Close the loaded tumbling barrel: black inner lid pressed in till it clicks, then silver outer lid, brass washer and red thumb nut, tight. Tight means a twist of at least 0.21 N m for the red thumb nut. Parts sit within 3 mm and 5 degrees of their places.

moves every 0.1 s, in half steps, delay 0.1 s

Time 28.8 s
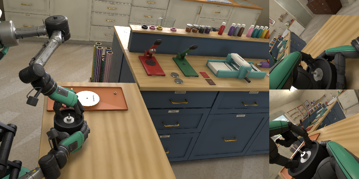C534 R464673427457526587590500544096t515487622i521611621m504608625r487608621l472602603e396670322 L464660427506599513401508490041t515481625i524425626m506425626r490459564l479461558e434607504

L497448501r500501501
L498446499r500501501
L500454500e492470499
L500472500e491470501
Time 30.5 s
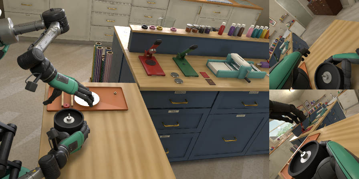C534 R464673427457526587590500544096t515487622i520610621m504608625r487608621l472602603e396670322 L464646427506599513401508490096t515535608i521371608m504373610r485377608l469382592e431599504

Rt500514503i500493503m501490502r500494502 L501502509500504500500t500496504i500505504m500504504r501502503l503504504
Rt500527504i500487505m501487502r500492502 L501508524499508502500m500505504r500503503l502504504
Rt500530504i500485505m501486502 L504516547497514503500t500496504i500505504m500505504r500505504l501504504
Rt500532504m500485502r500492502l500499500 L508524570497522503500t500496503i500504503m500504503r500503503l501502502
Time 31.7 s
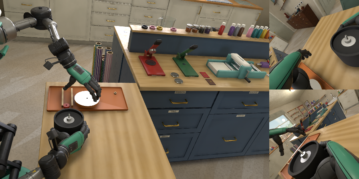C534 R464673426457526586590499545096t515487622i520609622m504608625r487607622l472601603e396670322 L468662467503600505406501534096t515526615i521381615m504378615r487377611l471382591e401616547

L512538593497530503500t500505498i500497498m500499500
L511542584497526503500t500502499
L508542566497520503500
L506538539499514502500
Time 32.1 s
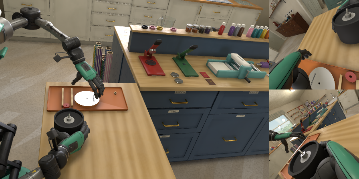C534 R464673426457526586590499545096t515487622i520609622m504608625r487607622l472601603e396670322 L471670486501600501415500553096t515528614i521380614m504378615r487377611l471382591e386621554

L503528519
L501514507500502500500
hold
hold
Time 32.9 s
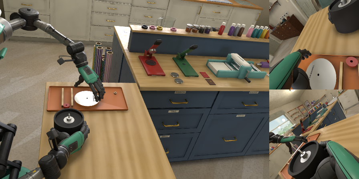C534 R464673426457526586590499545096t515487622i520609622m504608625r487607622l472601603e396670322 L471679492500600500419500559096t515528614i521379614m504378615r487377611l471382591e384623555

L500536500
L500530500
L499516502
Rt499531503r501490502
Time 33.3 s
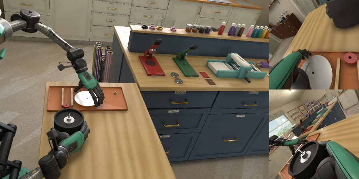C534 R464673426457526586590499545096t515487622i520609622m504608625r487607622l472601603e396670322 L471687492499600500419500558096t515528614i521379614m504378615r487377611l471382591e384625555

hold
hold
Lt500495503i500503503m500505504r500506504l500503503
hold
Li500504504m500505504r500505504l500503503
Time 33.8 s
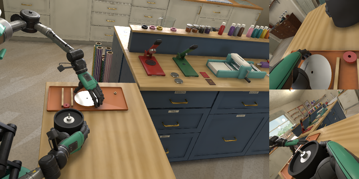C534 R464673426457526586589499545096t515488623i520610622m504608625r487608622l472601603e396670322 L471687492500600500419500558096t515527614i521379614m504379616r487378612l472382592e384625555

Li500506504m500506504r500505503l500504503
Li500507504m500507504r500505503l500504503
Lt500498501i500508504m500508504r500506503l500504504
L497504501t500497502i500501501m500509504r500505503l500506505
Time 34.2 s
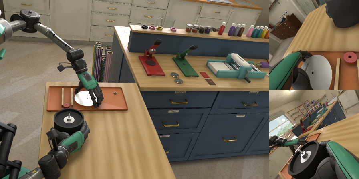C534 R464673426457526586589499545096t515488623i520610622m504608625r487608621l472601603e396670322 L471687492500600500419500558096t515523617i521386620m504382620r488386617l472388596e384625555

Lt500497502m500509503r500504503
Rt499530503m500483502r500488503 Lt500501500m500509504r500504502
Lm500509503r500505501l501506504
Lm500509503r500502501
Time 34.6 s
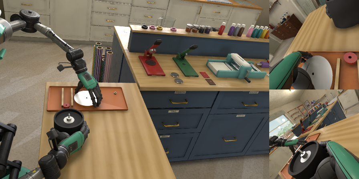C534 R464673426457526586589499545096t515488623i520610622m504608625r487608622l472601603e396670322 L471687492501600499419501558096t515521619i521387621m504385622r488391621l472393601e384625555

Lt500501499m500510503r500499500
hold
hold
Ll500502501
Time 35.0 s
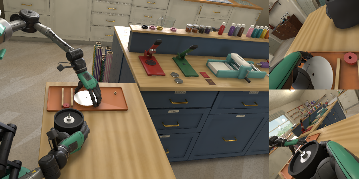C534 R464673426457526586590499545096t515488623i520610622m504608625r487608622l472601603e396670322 L471686491501600499419502558096t515523617i521387621m504386623r488392621l472398604e384625555

Lm500509502
Lm500509502l500499500
Lt500497501i500505502m500505501r500501500l500497499
Lt500492503i500508503m500506501
Lt500487504i500509503m500508501r500502501
Lt500488504i500508503m500509502
Li500510503m500509502r500503501
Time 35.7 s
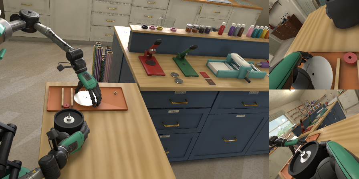C534 R464673426457526586590499545096t515488623i520610622m504608625r487608622l472601603e396670322 L471686492501600499419502558096t515519619i521390622m504388623r487392621l472398603e384625555

L499500502i500512504m500510503r500505501
L499486502t498492502
Rt498529503i501486505r501488503 L499462497
L499436487
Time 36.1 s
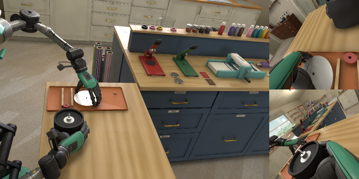C534 R464673426457526586590499545096t515488623i520610622m504608625r487608622l472601603e396670322 L471685492500600500419500558096t517518620i521390622m503389624r487392621l472397603e384625555

L496422468t497491502i499510503m501507501r501503501
L493418443e530472491
L493418428e540466486
L492418423
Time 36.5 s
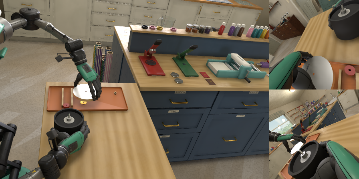C534 R464673426457526587590499544096t515487623i521611621m504608625r487608622l472601603e396670322 L470670485500600500419500558096t516518620i521390622m504389624r488392621l472397603e387621554

L491422421t496492501
L489428416
L488440409
L488456402e566466456
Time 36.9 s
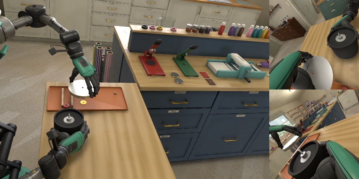C534 R464673426457526587590499544096t515487623i521611621m504608625r487608622l472601603e396670322 L468654468500600500419500558096t515518620i521390622m504389624r488392621l472397603e398614549

L488474396e569468446
L487490393e571474436
L485504394e567478432
L487514400
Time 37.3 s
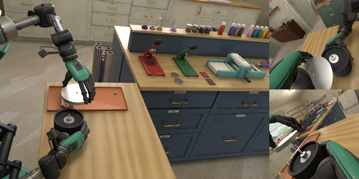C534 R464673426457526587590500544096t515487623i521611621m504608625r487608622l472601603e396670322 L466648446499600500419499558096t514518619i521390622m504389624r488392621l472397603e412608538

L490520418t499492502r500504501
L491528447
L495522476
L499510493
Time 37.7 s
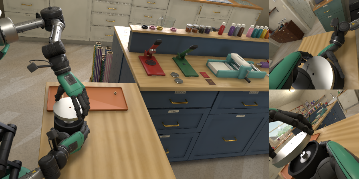C534 R464673426457526587590500544096t515487623i521611621m504608625r487608622l472601603e396670322 L464652428499600500419499558096t515518619i521390622m504389624r487392621l472397603e423606526

hold
hold
hold
hold
L499508502501500498500
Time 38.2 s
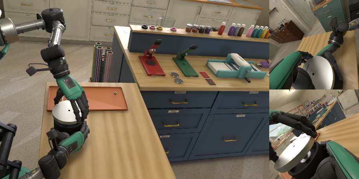C534 R464673426457526587590500544096t515487623i521611621m504608625r487608622l472601603e396670322 L464654427500600500419500558096t515519619i521390622m504389624r487393621l472397603e424607525

L499518502
L499522502
L499520502
Rt499528503i500484505 L500518500
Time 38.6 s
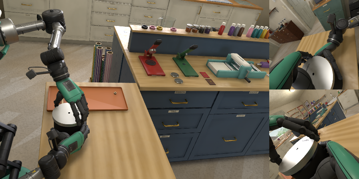C534 R464673426457526587590500544096t515487623i521611622m504608625r487608622l472601603e396670322 L464657427500600500419500558096t515519619i521390622m504389624r487393621l472397603e424608525

L500518500
L499518502
L499516502
hold
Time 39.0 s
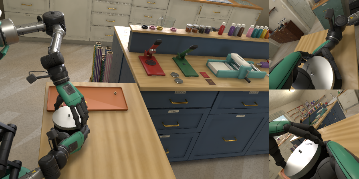C534 R464673426457526587590499544096t515487623i521611622m504608625r487607622l472601603e396670322 L464661427500600500419500558096t515519619i521390622m504389624r487393621l472397603e424610525

L500502500
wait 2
Lt499496501i500505502m500503501r500502501
Lt501500500i500500501m500500501r500500501
Lt500501499i500499499m500499499r500499499l500499499
Lt500501499i500499499m500498499r500498499l500498499
L499502502t498502499i500498498m500497498r500497498l500497498
Lt499502499i500497498m500497498r500497498l500497498
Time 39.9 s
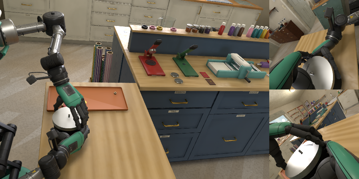C534 R464673426457526587590499544096t515487623i521611622m504608625r487607622l472601603e396670322 L464662427501600500419501558096t516521618i521389621m504389623r487391621l472396602e424611525

Lt499507496i500491494m500493494r500488492l500492494
Lt501508496i500490493m500487490r500490493l499486489
Lt498505496m500486489r500492494
Lt500502498m500494496r500495496l499493494
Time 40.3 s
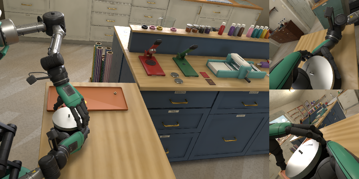C534 R464673426457526587590499544096t515487623i521611622m504608625r487607622l472601603e396670322 L464662427500600500419500558096t515527615i521381616m504381617r487381614l473389598e424611525

Lm500500501
Ll499496496
L500492500e499488497
L500482500
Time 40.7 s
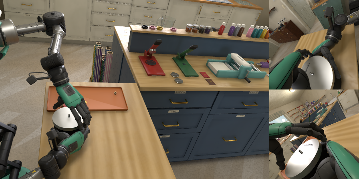C534 R464673426457526587590499544096t515487623i521611622m504608625r487607622l472601603e396670322 L464662427500600500419500558096t514529613i521377613m504375614r487376610l472383592e424611525

L499466502
L499452502
L502450501
L502458501
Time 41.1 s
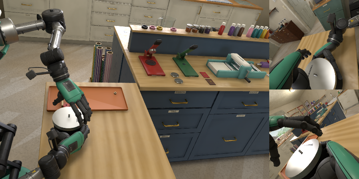C534 R464673426457526587590499544096t515487623i521611622m504608626r487607622l472601603e396670322 L464656427500600500419500558096t514529613i521377613m504376614r487376610l472382592e424607525

L499474502
L499488502
hold
Rt498527503m501483502r500487503
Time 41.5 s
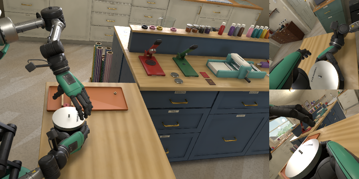C534 R464673426457526587590499544096t515487623i521611622m504608626r487607622l472601603e396670322 L464650427500600500419500558096t514529613i521377613m504376614r487376610l472382591e423605525

hold
Lm500502501
Lt501497503i498504504m500515503r500509504l500499499
Lt501491507i496510508m500556496r500544505l501520512
Lt499486508i495515509m502570475r502575482l504558510
Lt500486507i496514507m503556461r503568458l507575482
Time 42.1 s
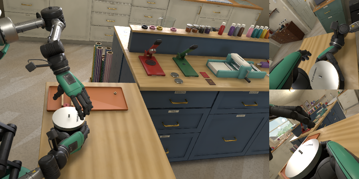C534 R464673426457526587590499544096t515487622i521611622m504608626r487607622l472601603e396670322 L464650427500600500419500558096t515526616i519381617m503399617r487392616l472386595e423605525

Lr506535454l507553458
Lm501507486r502508474
Lm500502493r499502493l502503484
Lm500502495r500500497l501500494
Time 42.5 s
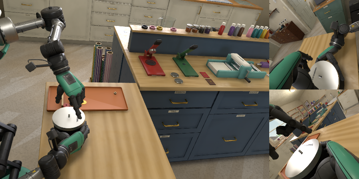C534 R464673426457526587590499544096t515487622i521611622m504608626r487607622l472601603e396670322 L464650427500600500419500558073t515512623i515394624m506455579r490460570l478461566e423605525

L501500509t500490501i500505501l501500496
L503500525t500484501i500510501
L504500549t500485498i500512501r500500499
L507500572t500489493i500513495e460508551
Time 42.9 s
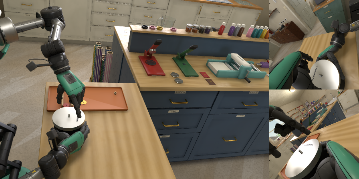C534 R464673426457526587590499544096t515487622i521611622m504608626r487607622l472601603e396670322 L464650429500600500419500558059t515503624i515401625m506457574r490460567l479461560e422606527

L509506590t501489486i500513488e447514561
L510514597t501490485i501513483e440520562
L509524599t501490489i501510488
L510532597502498501500t500495495i500503494
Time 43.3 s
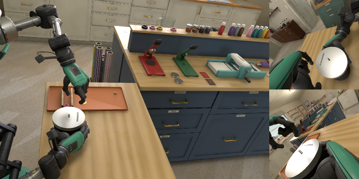C534 R464673426457526587590499544096t515487622i521611622m504608626r487607622l472601603e396670322 L466651447501600500419500558033t516487611i516420613m506457574r490460566l479461560e411609539

L509542594i500503499
L509550590t499498499i500502499l500500499
L508556587t500495499i501506499m500500498r500500498l500500498
L508558585t500499500i500501500m500499500r500500499l500500499
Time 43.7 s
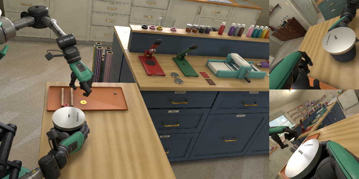C534 R464673426457526587590499544096t515487622i521611622m504608626r487607622l472601603e396670322 L468660467500600501418500557025t516481606i516425608m506457574r490460566l479461560e398616549

L509558579500498500500r500500501l500500501e450518521
L507558568m500500501r500500501l500500501e459514516
L505552552e473514508
L502544531
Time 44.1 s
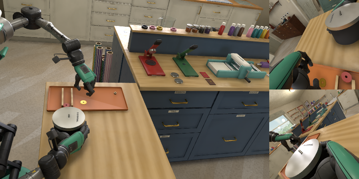C534 R464673426457526587590499544096t515487622i521611622m504608626r487607622l472601603e396671322 L469672483500600501418500557023t516480606i516426607m506456574r490460566l479461560e387621554

L501530513
L500514504
hold
hold
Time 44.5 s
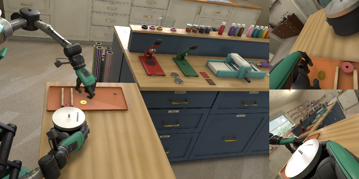C534 R464673426457526587590499544096t515487622i521611622m504608626r487607622l472601603e396670322 L469679487500600501418500557024t516480606i516426607m506457574r490460566l479461560e385623555

L500514500
L499530502497500501500
L499540502
L499540502
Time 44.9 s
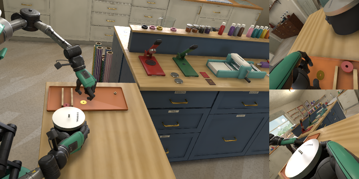C534 R464673426457526587590499544096t515487622i521611622m504608626r487607622l472601603e396670322 L469682487500600500418500557024t516480606i516426607m506457574r490460566l479461560e385623555

Rt499527503m499482501r501487503 L500536500
L498528499
L499516502
hold
